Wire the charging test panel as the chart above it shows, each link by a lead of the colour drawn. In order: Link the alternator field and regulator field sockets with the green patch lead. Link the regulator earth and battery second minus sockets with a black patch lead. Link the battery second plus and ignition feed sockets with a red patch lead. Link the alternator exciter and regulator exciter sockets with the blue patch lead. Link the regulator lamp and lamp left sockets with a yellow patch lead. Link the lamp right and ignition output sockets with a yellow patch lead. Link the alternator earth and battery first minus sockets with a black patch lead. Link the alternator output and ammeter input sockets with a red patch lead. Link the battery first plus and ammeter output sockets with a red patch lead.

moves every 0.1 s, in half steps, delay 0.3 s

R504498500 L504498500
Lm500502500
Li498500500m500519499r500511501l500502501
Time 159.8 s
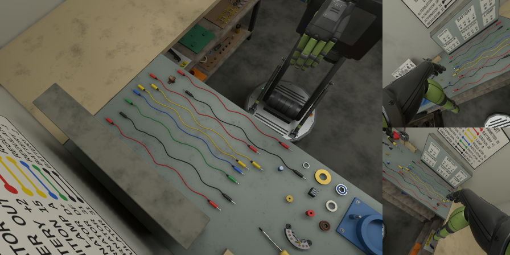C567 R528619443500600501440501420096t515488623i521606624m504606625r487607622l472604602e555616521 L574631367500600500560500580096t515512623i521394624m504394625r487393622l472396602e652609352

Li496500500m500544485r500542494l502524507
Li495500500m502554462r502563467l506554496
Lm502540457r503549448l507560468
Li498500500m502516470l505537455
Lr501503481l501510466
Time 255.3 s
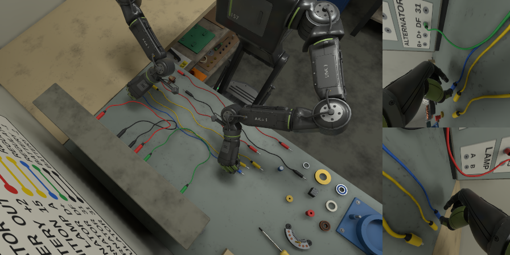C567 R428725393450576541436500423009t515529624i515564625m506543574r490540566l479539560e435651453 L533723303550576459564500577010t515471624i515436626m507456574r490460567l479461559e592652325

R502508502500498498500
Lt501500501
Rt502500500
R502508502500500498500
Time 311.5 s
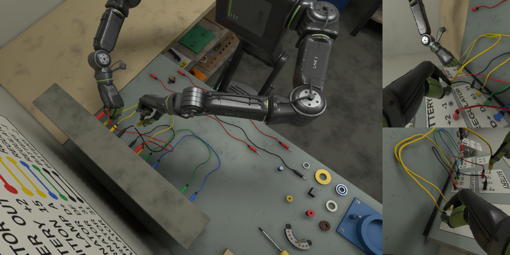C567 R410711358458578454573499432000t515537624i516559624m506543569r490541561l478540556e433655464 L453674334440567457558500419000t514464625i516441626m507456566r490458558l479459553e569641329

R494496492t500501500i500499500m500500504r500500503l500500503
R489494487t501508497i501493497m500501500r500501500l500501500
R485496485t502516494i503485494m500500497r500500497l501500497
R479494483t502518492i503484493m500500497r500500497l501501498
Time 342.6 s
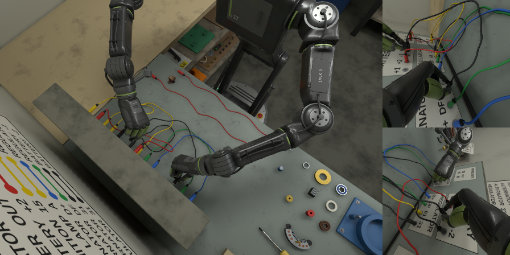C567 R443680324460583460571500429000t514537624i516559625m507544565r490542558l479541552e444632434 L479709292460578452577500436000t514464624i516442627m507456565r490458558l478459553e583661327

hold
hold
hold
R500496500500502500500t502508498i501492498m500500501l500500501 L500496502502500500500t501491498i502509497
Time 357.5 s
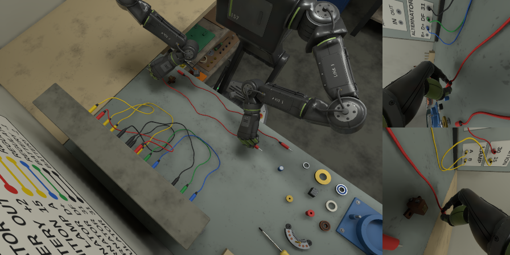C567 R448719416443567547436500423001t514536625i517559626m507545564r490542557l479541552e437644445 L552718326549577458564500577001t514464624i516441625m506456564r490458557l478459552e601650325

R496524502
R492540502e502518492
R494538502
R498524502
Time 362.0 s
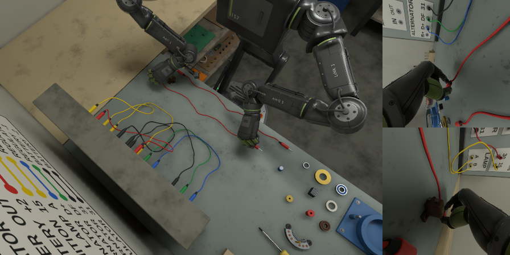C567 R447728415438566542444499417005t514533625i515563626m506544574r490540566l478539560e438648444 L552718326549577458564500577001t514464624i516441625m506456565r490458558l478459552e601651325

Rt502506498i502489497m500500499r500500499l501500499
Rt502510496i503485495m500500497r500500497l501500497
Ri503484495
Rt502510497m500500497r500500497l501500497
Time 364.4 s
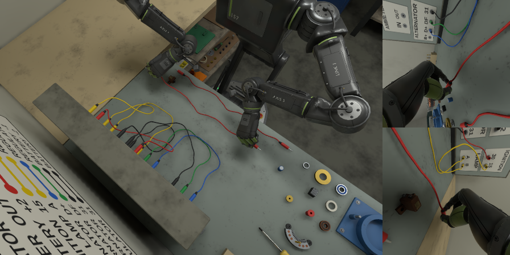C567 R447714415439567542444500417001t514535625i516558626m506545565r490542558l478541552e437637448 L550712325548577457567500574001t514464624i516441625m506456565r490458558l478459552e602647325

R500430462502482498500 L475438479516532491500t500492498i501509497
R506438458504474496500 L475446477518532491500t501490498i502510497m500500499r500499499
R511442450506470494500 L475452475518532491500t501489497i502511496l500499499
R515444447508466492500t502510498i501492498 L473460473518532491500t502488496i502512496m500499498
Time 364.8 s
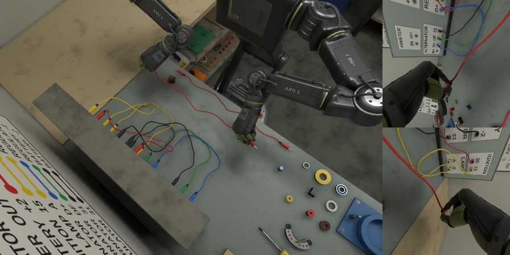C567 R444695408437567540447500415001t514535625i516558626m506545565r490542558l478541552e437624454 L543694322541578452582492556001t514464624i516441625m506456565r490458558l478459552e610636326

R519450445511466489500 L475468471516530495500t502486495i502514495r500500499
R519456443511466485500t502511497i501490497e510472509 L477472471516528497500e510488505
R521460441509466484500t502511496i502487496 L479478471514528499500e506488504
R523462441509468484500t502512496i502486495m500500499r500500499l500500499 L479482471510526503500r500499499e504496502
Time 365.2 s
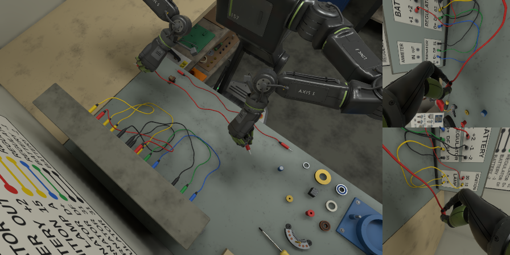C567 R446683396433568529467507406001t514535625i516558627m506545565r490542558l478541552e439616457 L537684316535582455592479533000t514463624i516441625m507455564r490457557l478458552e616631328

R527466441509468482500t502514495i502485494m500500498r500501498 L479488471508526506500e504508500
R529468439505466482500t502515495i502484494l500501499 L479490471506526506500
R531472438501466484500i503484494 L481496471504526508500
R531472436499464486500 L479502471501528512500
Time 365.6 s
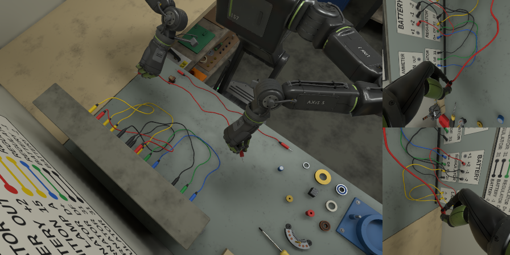C567 R450674382435574518493517402001t515536625i516558627m506545565r490542558l478541552e441611458 L531680309526587457597477511000t514463624i516441625m507455563r490457556l478458551e617629329

R535476436497464490500 L479508471497528514500
R537480436492464494500e506506470 L481512473495528514500
R539486438488464495500e505508472 L483518475495526514500
R539488440484466499500 L485522477493526514500
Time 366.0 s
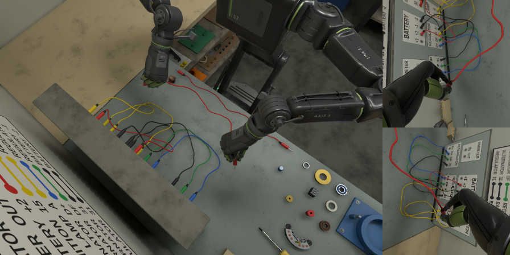C567 R458668367442581504521519404000t515536625i516558626m506545563r490543556l478542551e442611453 L526679302511589456598483490000t514463624i516441625m507455563r490457556l478458551e618632329

R539492444482466503500 L485526479491526514500
R539494446482466505500 L483528479491524514500t502489496i502512496m500500499
R537498448482466505500 L483534479491524512500t502490497i501510497
R535502448482466507500 L483536479493524512500t502494498i501506498
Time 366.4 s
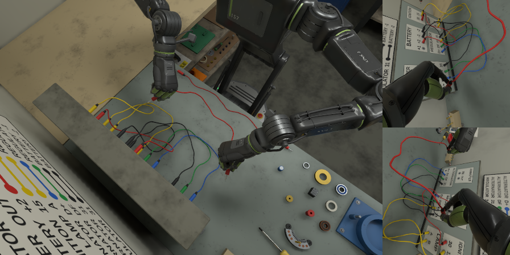C567 R466665352446582482546511412000t515536625i517558626m506545563r490543556l478542551e444613447 L522683295492587452595492471000t514463624i516441625m507455563r490457556l478458551e619636329

R533506448482468509500e506524470 L483538479493524512500m500501501r500501501
R531508448484466509500e510520468 L481540477493524510500m500501502l501501501
R523514447488466507500e510524466 L479544475494524506500m500501502r500501502
R515518447490464505500 L475546473496526504500
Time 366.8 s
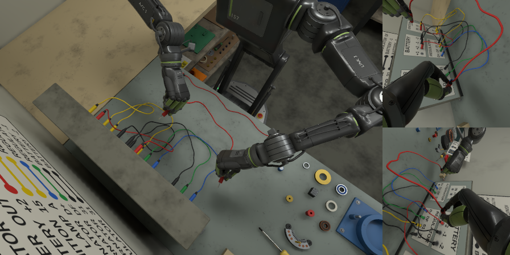C567 R475665338451576458567503426000t515536625i517558626m506545563r490543556l478542551e444618441 L518691289476583449589498454001t514464624i516441625m507455562r490457556l478458551e618643328

R499522450492468504500 L470544466498520504500
R482528453496476502500 L466542464498514502500i501507498m500500501
R476526465498486502500 L470530470i501506498
R475520479 L475518477l500500501
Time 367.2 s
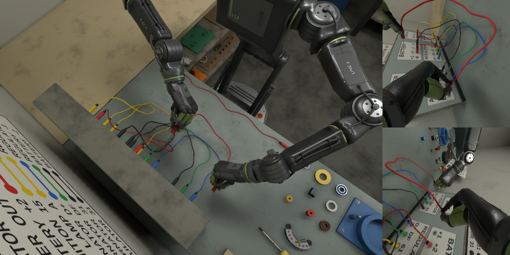C567 R481668325460569439584500446000t515536625i517558626m506545563r490543556l478542551e447623433 L513701283463579452579500439000t514464624i516441625m507456564r490458558l478459552e611651326

R483510489t502514495i501486495 L485508487
R490504497t501510497i500490497 L494502496
R496500502t501508498i501492498 L498498500
Rt501509498m500500501r500499501l501499501
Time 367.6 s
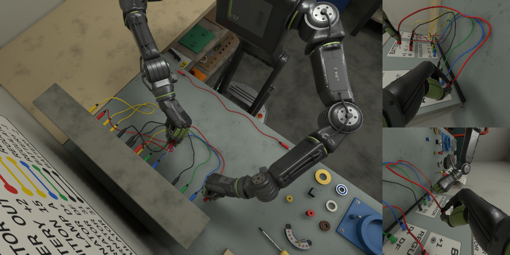C567 R477674315467567434590500455000t515536625i517558626m506545563r490543556l478542551e448632428 L506708275459579454575501434000t514464624i516441625m507456565r490458558l478459553e599657326

Rm500500502
Rt501509497i501491497r500499502l501499501 L500498502
hold
hold
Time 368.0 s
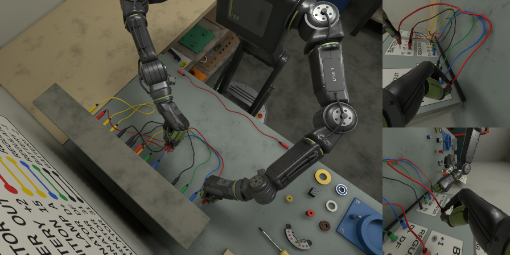C567 R475675314467567434590501456001t515536625i516559627m506545563r490543556l478542551e448634428 L505709274459579454575500434000t514464624i516441625m507456565r490458558l478459553e597658326

hold
hold
R502496506 L502494504
hold
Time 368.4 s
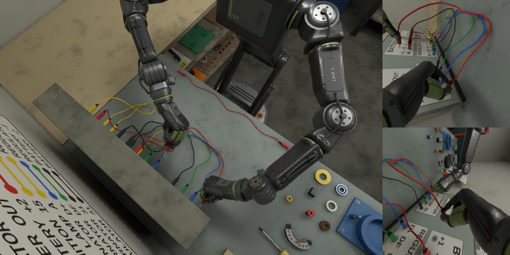C567 R475675314467567434590501456001t515536625i516559626m507545565r490542558l479541552e448634428 L505709273459579454575500434000t514464624i516441625m507456565r490458558l478459553e597658326

L500496504
R500498504
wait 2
L498494502500494500500
L496494500500490502500e498492498
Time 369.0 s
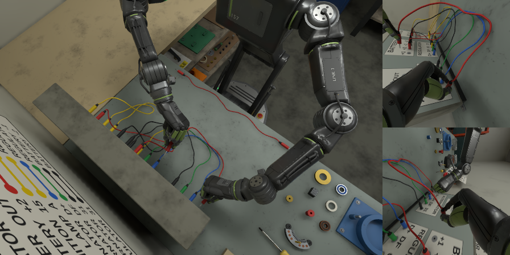C567 R475675315467567434590501456001t515536625i516559626m507545565r490542558l479541552e448634428 L505709274459579454575500434000t514464624i516441625m507456565r490458558l478459553e597658326

L496494496
L496496496498498500500
L494496498
L494498498
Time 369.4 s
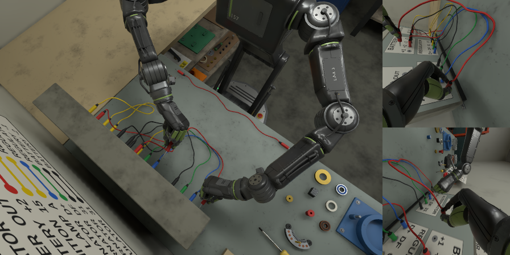C567 R475675315467567434590501456001t515536625i516559626m507545565r490542558l479541552e448634428 L505709273461578452578501438000t514464624i516441625m507456565r490458558l478459553e598657325

hold
L498496502
hold
hold
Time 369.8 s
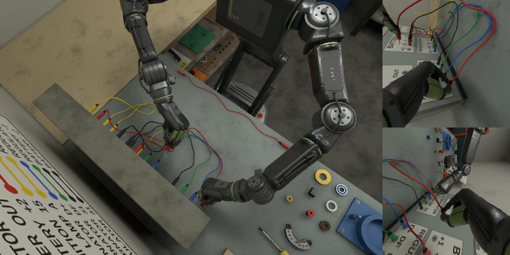C567 R475675315467567434590501455001t515536625i516559626m507545565r490542558l479541552e448634428 L504709271461578451578500438000t515464624i516441625m507456565r490458558l478459553e596657325

hold
hold
hold
L498496500500502500500
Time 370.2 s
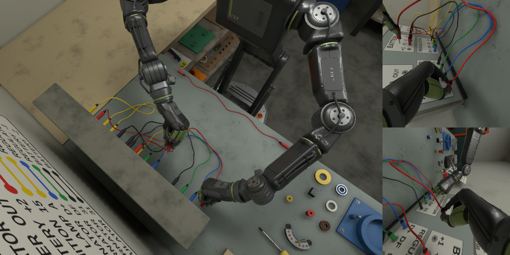C567 R475675315467567434590501456001t515536625i516559626m507545565r490542558l479541552e448634428 L503709271461578451578500438000t515464624i516441625m507456565r490458558l478459553e595657325

L496496498t501493498i501508498
L496496496500502500500t500492498m500500499r500500499l501500499
Rt500509497l500500501 L496498496t499490497i501510497m500499499
L494498496t499488496i501512496m500499498r500499498l500499498
L494496496t500487496i502514495
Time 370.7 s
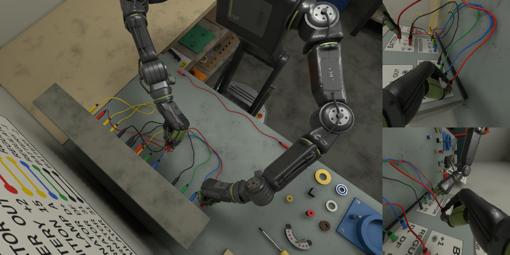C567 R475675315467567434590501456001t515536625i516559626m507545565r490542558l479541552e448634428 L503708271460578452578500437000t516464624i516441625m507456565r490458558l478459553e594657325

L496496496t500485495i502515494
L498496498t501483494i503517494
L498496500i503517493
hold
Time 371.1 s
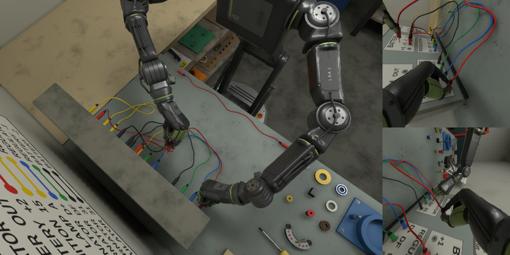C567 R475675315467567434590501456001t514536624i516559626m507545565r490542558l478541553e448634428 L502708270460578452577501436000t515463624i516441625m507455563r490457556l478458551e592658326

hold
hold
hold
L500496500498502500500t500491497i501508497
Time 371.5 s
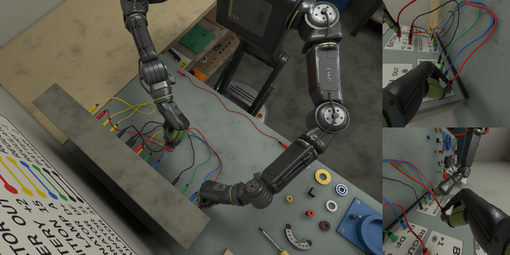C567 R475675315467567434590501456001t514536624i516559626m507545565r490542558l478541553e448634428 L502708269460578452577500436000t515463624i516442625m507455563r490457556l478458551e591658326

L502496502498504502500t499500500i500500501
L506498506t500502500i500498500
L509498513t500502500
L519500523
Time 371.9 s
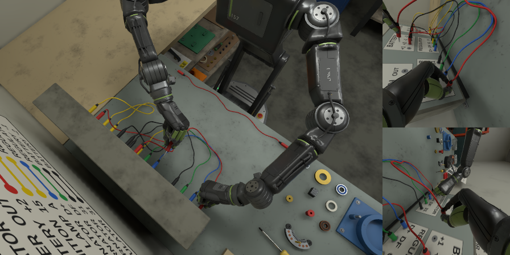C567 R475675315467567434590501455001t514536624i516559626m507545565r490542558l478541553e448634428 L502708269460578452577500436000t515464624i516442625m507455563r490457556l478458551e591658326

L524502531t500499500i500502500m499502511r500503510l501503509
L517500521t501487496i501511497m500502510r500503509l501503507
L504498506t503477491i504521491m500500505r500501504l501501503
L496498498t503471487i505526487m500500497r500500497l501500497
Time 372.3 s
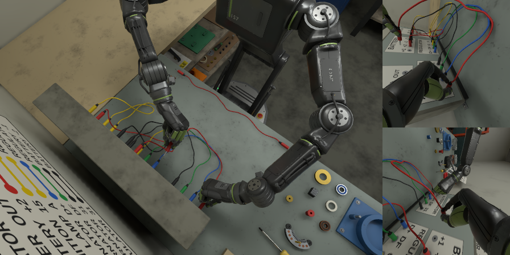C567 R475675315467567434590501455001t514536624i516559626m507545565r490542558l478541553e448634428 L504709272459578452576501435004t515466624i516440625m507455563r490457556l478458551e596658325

R498500504500500498500 L494498498t500496499i500503499m500500501r500500501l500500501
R500498504 L492496496t500486494i500514494m500500501r500500501l500500501
L489494489t502475488i504524488m500499498r500499498l500499499
L485494483m500500497r500500497
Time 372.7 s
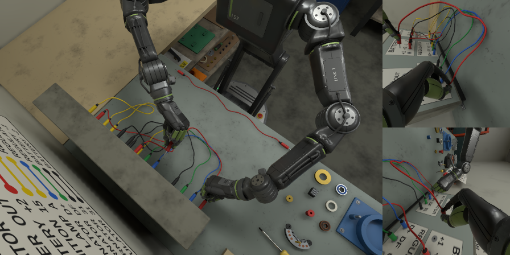C567 R475675315467567434590501455001t514536624i516559626m507545565r490542558l478541553e448634428 L506709273459578452576501435000t517460623i519445624m506457571r490460563l479461556e598658326

L483494479t502477489i504522489m500500497r500500497l501499498
L483494479t502478490i504521490m500500497r500500497l500499498
L487494483m500500497l500500498
Lt501479491m500500497r500499497l500500498
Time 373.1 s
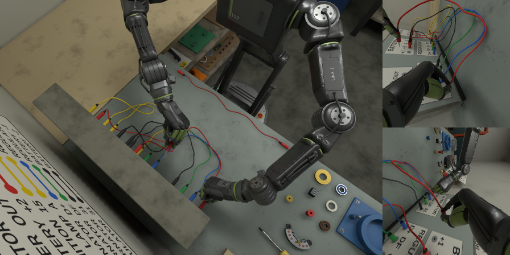C567 R476674315467567434590500456001t514536624i516559626m507545565r490542558l478541553e448634428 L505709272459578453576501435000t516460623i516446624m507456569r490459561l479460556e595659326

Li503520491m500500497l500499498
L487494483l500499498
Lt501480491m500499498r499499499
L487492483i504519491
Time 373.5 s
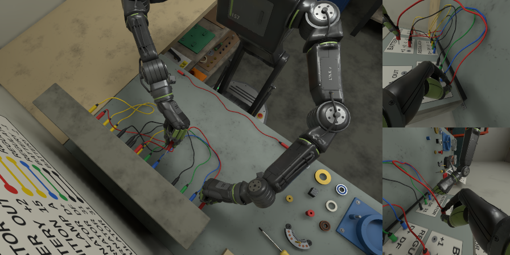C567 R476674315467567433590500456001t514536624i516559626m507545565r490542558l478541553e448635428 L504709271459579454575501434000t517460623i518446624m507456566r490459558l479460553e592659326

Lt502480492i504519492r499499499
Lr500499499
hold
L489492485t502480492i504518492
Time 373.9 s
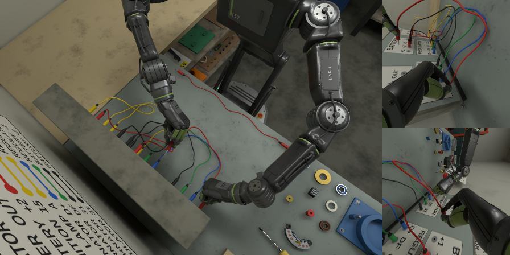C567 R476674315467567433590500456001t514536624i516559626m507545565r490542558l478541553e448635428 L504709271459579454575501434000t516460623i516446624m507455563r490458557l478459551e592659326

L496494496t501488495i502511495m500500502r500501502l500501501
R500500498 L503492510t500501500i500498500m500501507r500502506l501502506e528490497
R516496491496502496500 L511482523t499509501i499491501m500500507r500503507l501502507
R537490482492504492500e517488479 L524466531t499510501i498490501m500500505r500501507l500501506
R553488475489508485500e526482471 L550454533t499509501
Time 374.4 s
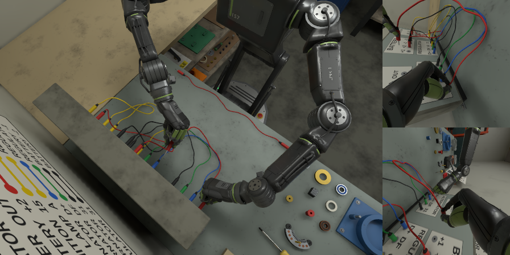C567 R476674315467567434590500456001t514536624i516559626m507545565r490542558l478541553e448635428 L504709272459578453576500435000t516461623i516446624m507455563r490458556l478459551e594659326

R562486467485512479500e530492466 L573448524498500500500t500504501m499500502r500500502l500500502
R560490461483514475500t501510497i502490497 L584452504t500501500i500499500m499500502r500500501
R552494457481514475500 L581458486t500499500m500500502
R545500450481514473500t501511497i502489497r500501499l500501499 L569454474m500500502
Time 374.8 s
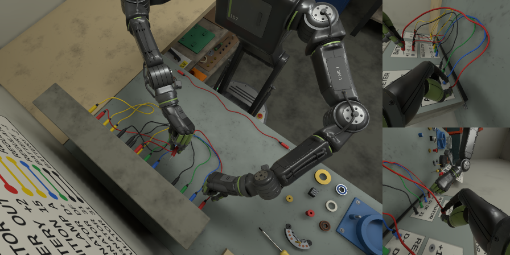C567 R482674310469566432588492452001t514536624i516559626m507545565r490542558l478541553e451632424 L509704276459578452576500435009t515470624i515436625m507456570r490460565l478461559e606654326

R535502446483514473500t501512496i502488496m500500499r500501498 L556444467500500500500
R525508445483514475500t501514496i502486496m500500498l500501498 L536430462m500501501
R517514449483512479500t502515495i502485495 L518420463498500500500e482468493
R502522460487508485500t503516494i502483494 L502422470
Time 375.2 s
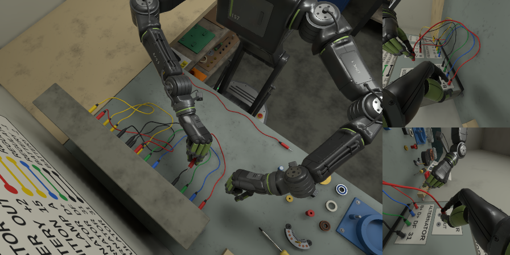C567 R495672299474563426579469446001t514536624i516559627m507545565r490542558l478541553e457640416 L528694275459577452576500435010t515471624i515435625m506456573r490460566l478461560e620650328

R493522474490506491500 L491430478
R491516484494504496500t503513496i502486495r500500499 L487448485
R491512489t502509498i501490497 L491464489
R494506496t502508498i501492498m500500501r499500500l501500501 L494476496
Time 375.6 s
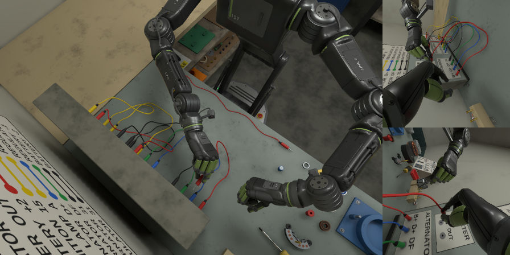C567 R499676287478559422568452444000t514537624i516558627m507545563r490543557l478542551e467656410 L533678266458577451576500435010t515471625i515435625m506457574r490460566l478461560e618644328

R498500500t502509497r500500501l501499501 L498486500
Rm500500502r500500502
Ri501491497l500499501
hold
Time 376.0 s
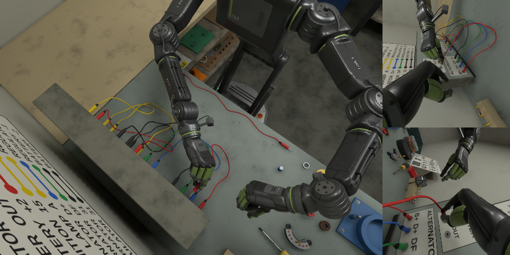C567 R497679284478558421566450444001t514536625i516559627m507545563r490543556l478542551e470658408 L531670263458577451576500435010t515471625i515435625m506457574r490460566l478461560e612641326

hold
hold
hold
hold
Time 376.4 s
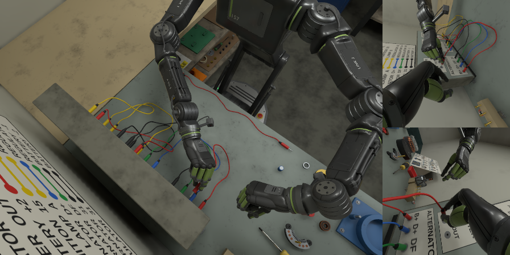C567 R497679283477558421566450444001t514536624i516559627m507545565r490543558l478541552e471657407 L531669263458577451576500435010t515471625i515435625m506457574r490460566l478461560e612641326

R496502504
R490506501498498500500
R490502499
R492498498
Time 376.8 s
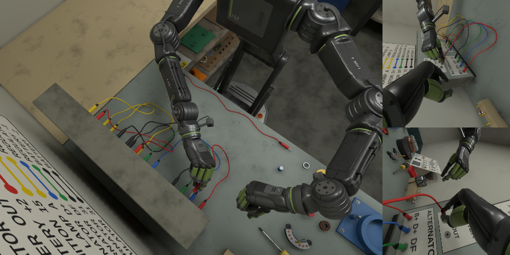C567 R497679283478558421566450444001t514536624i516559627m507545565r490543558l478541552e471657407 L531670263458577451576500435010t515471625i515435625m506457574r490460566l478461560e612641326

R496498500
R496496500
hold
R498496504
